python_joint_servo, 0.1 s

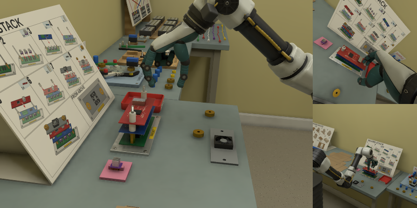R joints 38 16 96 11 -93 8, 587 -335 125, -1 0 -100, 99 -15 -1, 51, tips 15 14 125, 24 80 126, 7 79 125, -10 40 66, -22 39 60. Torso joints 290. Base. Camera 613 376 372, -1 -92 -40, -100 -1 3
arm.servo_j([0.658, 0.275, 1.682, 0.184, -1.626, 0.147])
arm.gripper.move(0.051)
arm.move_thumb(0.015, 0.014, 0.125)
arm.move_index(0.024, 0.080, 0.126)
arm.move_middle(0.007, 0.079, 0.125)
arm.move_ring(-0.010, 0.040, 0.066)
arm.move_little(-0.022, 0.039, 0.060)
torso.move(0.290)
base.move(0.000, 0.000, 0.000)

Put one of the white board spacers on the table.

arm.servo_j([0.774, 0.289, 1.468, 0.195, -1.524, 0.095])
arm.gripper.move(0.050)
arm.move_middle(0.007, 0.080, 0.125)
arm.move_little(-0.021, 0.039, 0.059)
